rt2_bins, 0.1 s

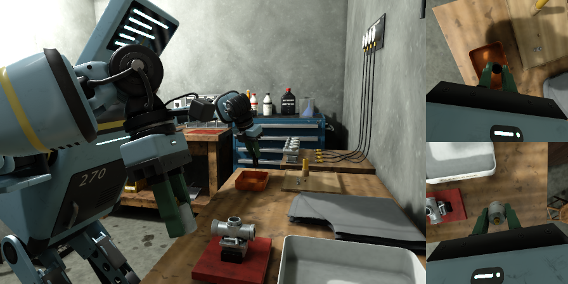R 566 -323 199, 32 -5 -94, 17 -98 12, 34. L 459 423 127, 18 36 -91, 91 -42 1, 21. Base. Camera 760 -640 376, -40 90 -18, 91 40 -3

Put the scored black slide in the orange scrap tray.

0 128 128 128 128 128 128 197 128 128 127 130 127 128 220 128 128 128
